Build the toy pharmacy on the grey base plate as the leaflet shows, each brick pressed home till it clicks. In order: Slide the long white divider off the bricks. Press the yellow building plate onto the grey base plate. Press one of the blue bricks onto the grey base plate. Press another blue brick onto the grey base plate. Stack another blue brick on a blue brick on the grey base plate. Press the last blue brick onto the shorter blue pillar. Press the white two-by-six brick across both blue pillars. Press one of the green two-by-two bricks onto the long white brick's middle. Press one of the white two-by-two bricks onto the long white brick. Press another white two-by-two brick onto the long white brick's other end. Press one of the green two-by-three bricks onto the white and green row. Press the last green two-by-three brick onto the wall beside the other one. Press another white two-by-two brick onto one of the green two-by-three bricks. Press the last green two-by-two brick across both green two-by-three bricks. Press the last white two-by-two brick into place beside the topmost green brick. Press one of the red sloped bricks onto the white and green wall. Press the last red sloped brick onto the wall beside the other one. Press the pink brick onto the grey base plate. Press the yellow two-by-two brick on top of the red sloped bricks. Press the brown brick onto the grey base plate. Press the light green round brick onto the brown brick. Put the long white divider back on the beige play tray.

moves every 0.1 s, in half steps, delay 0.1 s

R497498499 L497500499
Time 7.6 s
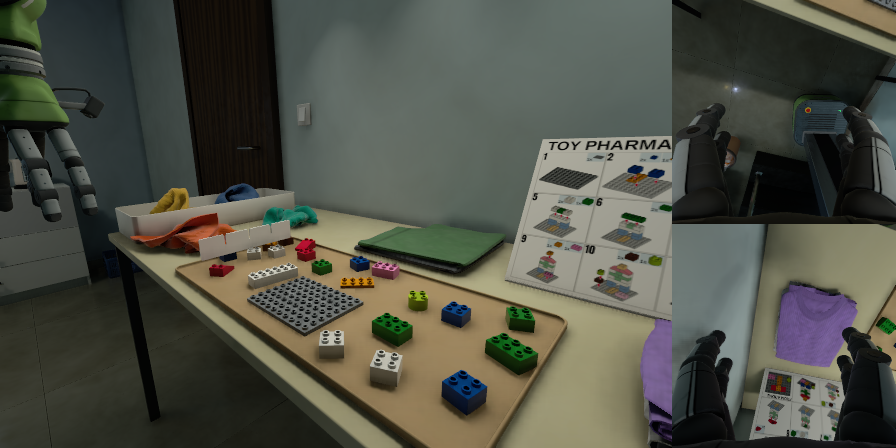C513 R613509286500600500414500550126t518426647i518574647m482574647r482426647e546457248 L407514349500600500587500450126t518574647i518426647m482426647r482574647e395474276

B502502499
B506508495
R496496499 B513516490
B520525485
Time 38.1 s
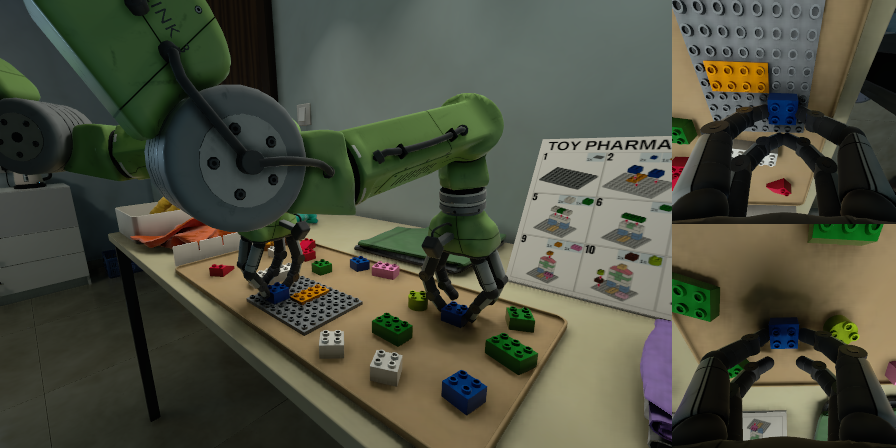C513 R547559361509599510429500571029t519478647i518523647m482521646r482481647e479501309 L470557378490599510430500428024t518518646i518478646m482495645r482504645e399493364

Rm500496500r500505500 L501500502
Rm500496500r500505500 L500500503
Rt500499500i500501500m500496500r500505500 L497500502
Rm500496500r500505500
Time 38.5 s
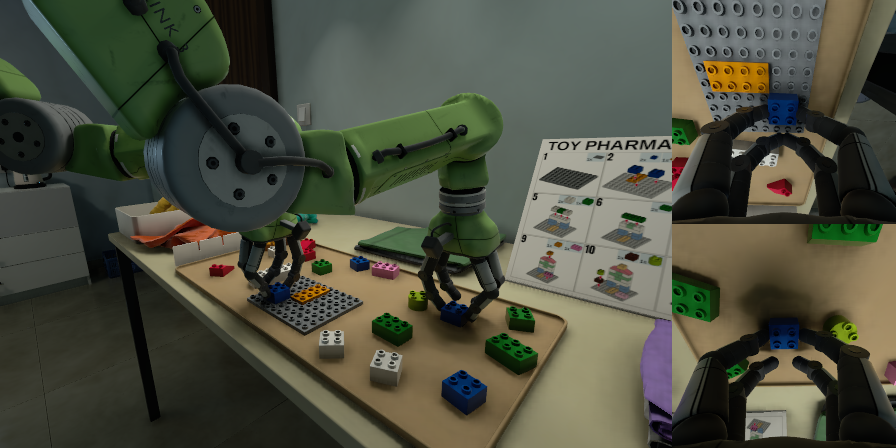C513 R547559361509599510429500571031t519477646i518524646m482516646r482487647e479501309 L470557378490599510430500429024t518518646i518478646m482495645r482504645e399493364

Rm500496500r500505500 L496502498
Rm500496500r500505500 L496506498
Rm500496500r500505500 L497510500t501467482i499548469
Rm500496500r500505500 L497514500
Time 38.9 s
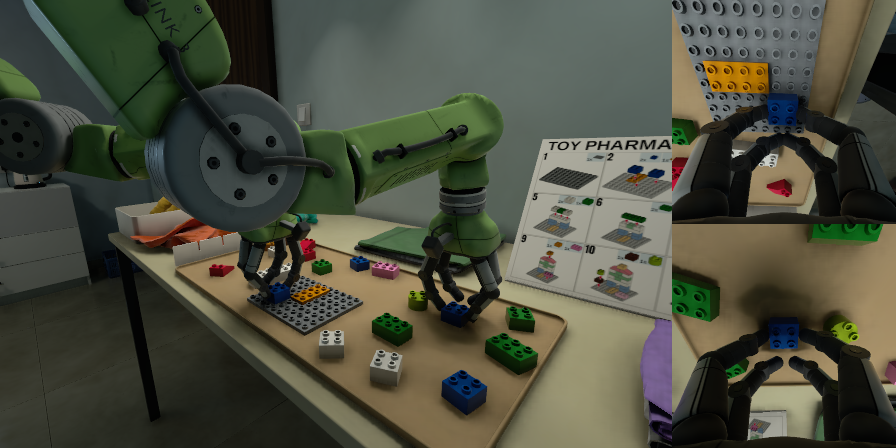C513 R547559361509599510429500571032t519477646i518525646m482512646r482493647e479501309 L470557378491599510430500429024t518518646i518478646m482495645r482504645e399493364

Rm500496500 L497516500
Rm500496500 L499514498
Rm500495500 L499516498i499547470
Rm500499499r500502499
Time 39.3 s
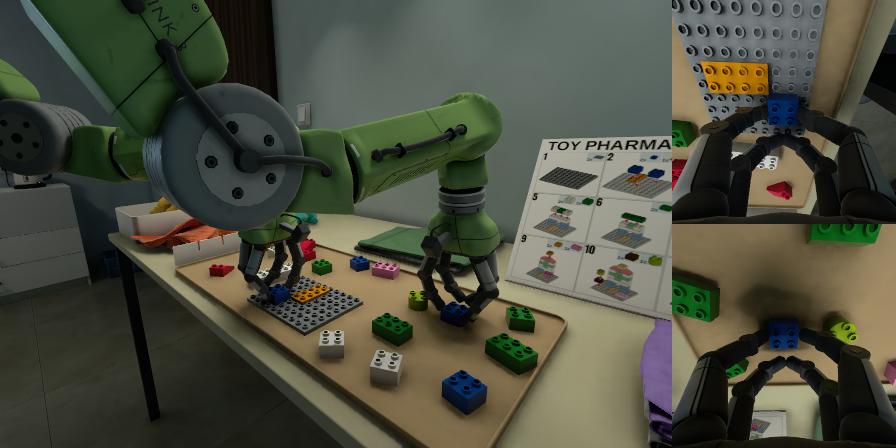C513 R546558361509599510429500571032t519477646i518525646m482508647r482495647e479500309 L470558378491599510430501429024t519518646i518478645m482495645r482504645e399494364

Rt500514496i500480494m500481490r500520489
Rt500502500i500498500m500496499r500501499
R500500500t500504499i500494499m500493497r500508496
Rt500518493i500475490m500475486r500526484
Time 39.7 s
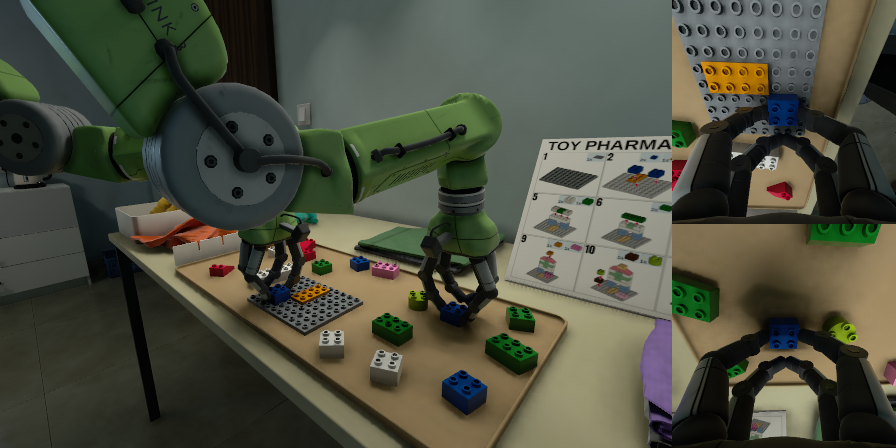C513 R546559361509599510429500571028t519478646i518523646m482507647r482495647e479501309 L470558378491599509430501429024t519518646i518478645m482495645r482504645e399494364

Rt500530485i500459477m500460470r500541468
Rt500533481i500455471m500457464r500544462
R503500500i500455471m500456464r500544462
hold
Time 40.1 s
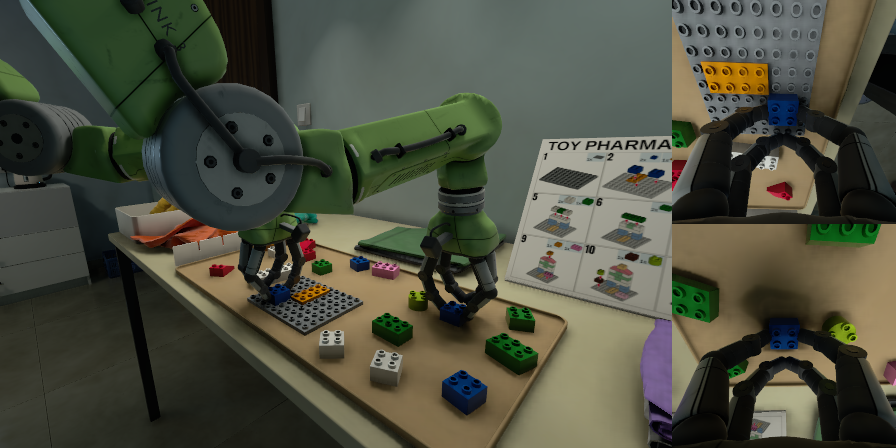C513 R546559361509599510429500571024t519481645i518521646m482506646r482497646e479500309 L470558378491599509430500429024t519518646i518478645m482495645r482504645e399494364

Rt500532483
Ri500454471
R500500500
L497512500t500482493i500527490m500524486r500476486
L497506500t500501500i500501500m500501500r500499500
L496502498i500499500m500499500r500501500
L498500497t500501500i500499500m500499500
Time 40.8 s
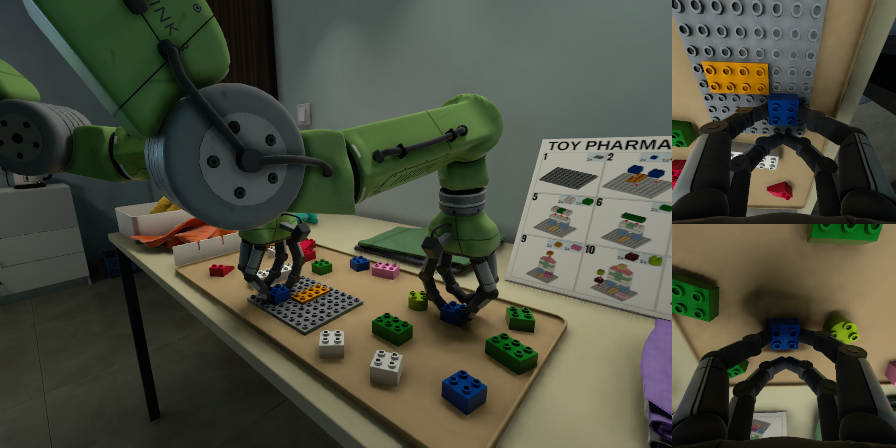C513 R547559361509599510429500571024t519481645i518521646m482506646r482497646e479501309 L470558378491599509430500429028t518521646i518476646m482493646r482506646e399494364

Lt500501500i500499500m500499499r500501499
Lt500502500i500499500m500499499r500502499
R499494498 L497494500t500509500i500492500m500488500r500512500
R497486500 L498484501t500514500i500484500m500477501r500524501
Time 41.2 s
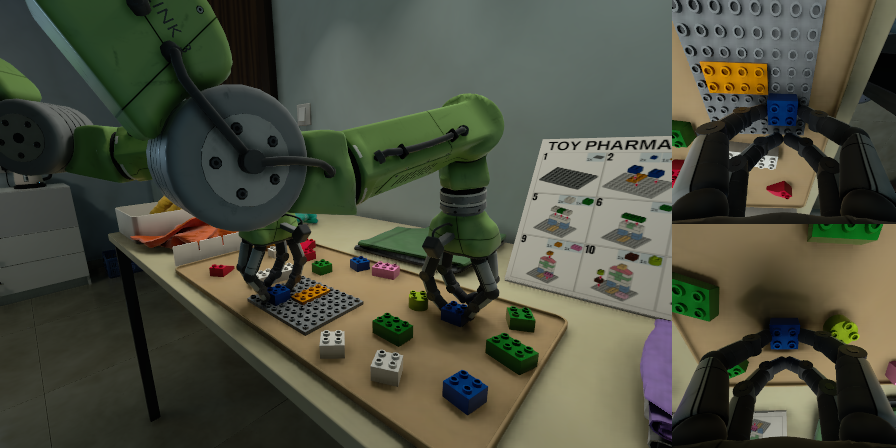C513 R547558361509599510429500571024t519481645i518521646m482506646r482497646e479501309 L470557378490599510430500429035t518524646i518473646m482489645r482510645e399493364

R487472499 L504472509500502500500t500514500i500485500m500476501r500525501
R474460502 L514462522499504498500t500507500i500492500
R451462504 L528464544496508498500t500501500i500500501m500492500
R426474507 L544472567495514496500i500503500
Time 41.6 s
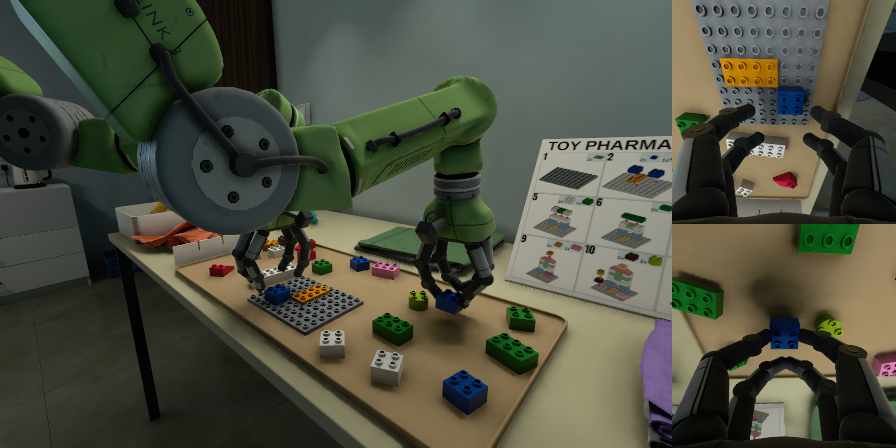C513 R542552362510599510429500571024t519481645i518521646m482506646r482497646e476502308 L473551383491599509428500431060t518537646i518460646m482466647r482534646e402491365

R406486510 L556480583496518495500i500505500
R397494512500500500500 L561484589495518494500t500499501
R391498511 L562484591494518495500
R388500510e469506481 L563484593494518495500e572484551
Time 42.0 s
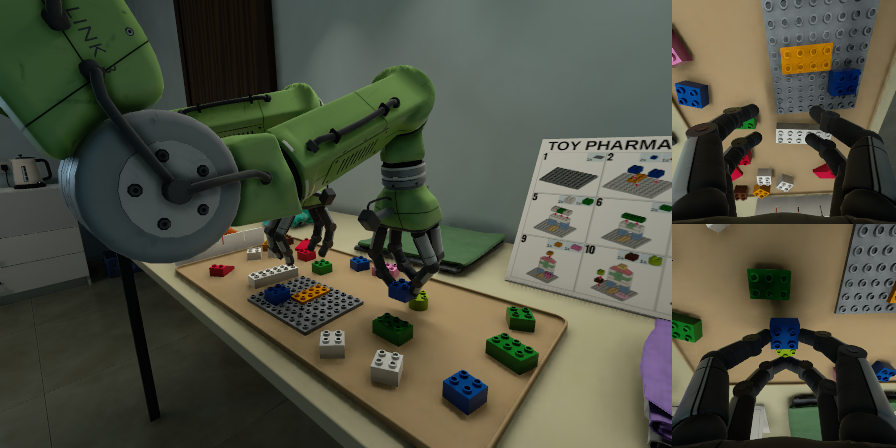C513 R522550364510599510429500571024t519481645i518521646m482506646r482497646e464505302 L486547401495600505420499440055t518535647i518465646m482466647r482535646e416489372

R388500510e453510467 L562484591495518494500
R391500511e458508466 L558484586495518494500
R397500509e466506468 L551488576496516495500
R407498509e477504475 L543494562498512497500
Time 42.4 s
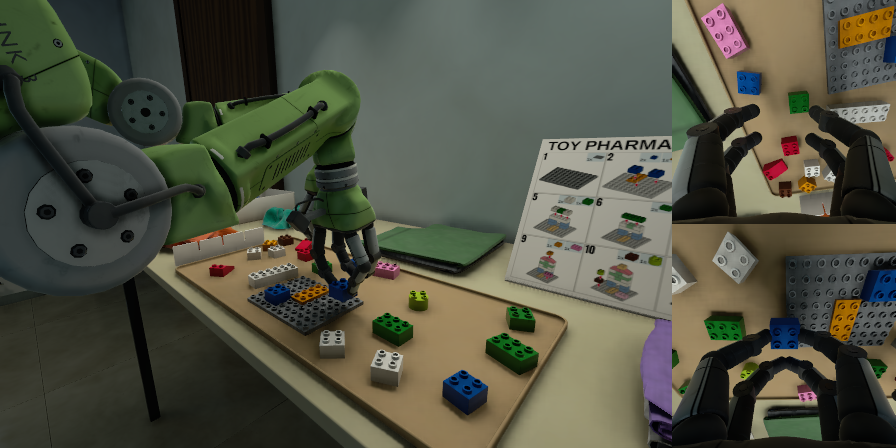C513 R499550366510599510429500571024t519481645i518521646m482506646r482497646e455507295 L498545419498600501413499451054t518535647i518465646m482466647r482535646e430483384

R426508507e484504482 L529502543499510496500
R449520505 L518508524
R470526503 L506512508500502497500
R487522499
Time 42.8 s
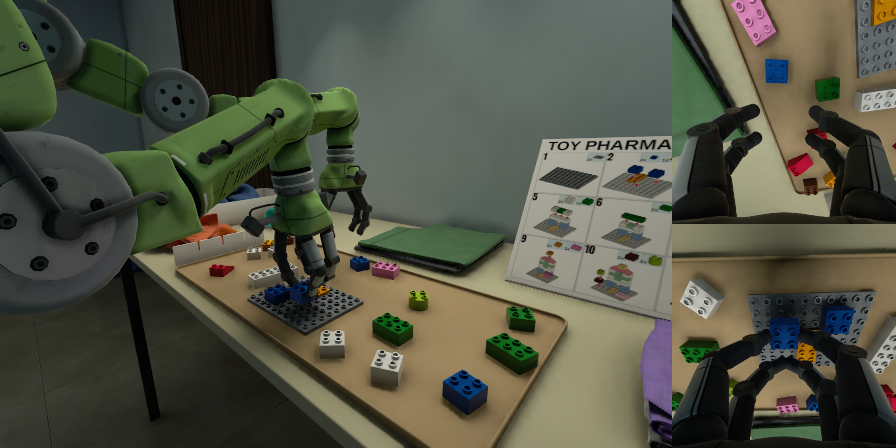C513 R488553368510599510429500571024t519481645i518521646m482506646r482497646e453508292 L503546425500600500411500455054t518535647i518465646m482466647r482535646e435481388

R496514498
R499508498
hold
R500500500
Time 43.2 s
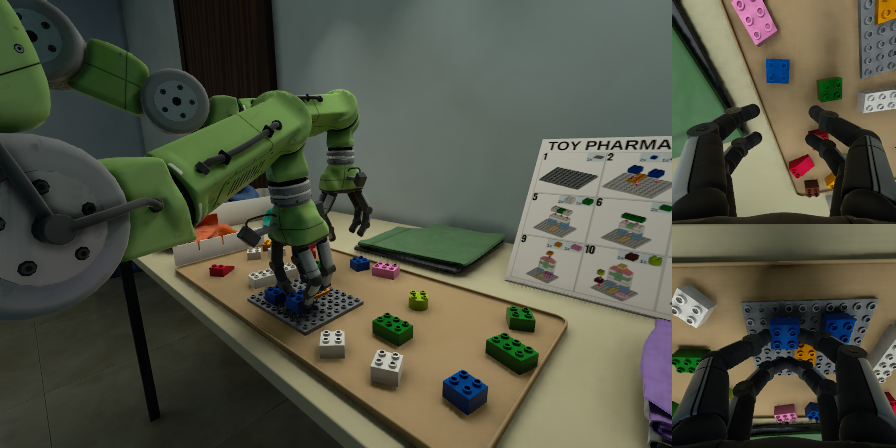C513 R488555367510599510429500571024t519481645i518521646m482506646r482497646e452508291 L502547425500600500411500455054t518535647i518465646m482466647r482535646e434481388

hold
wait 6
Rt499531484i501454471
hold
R496498498
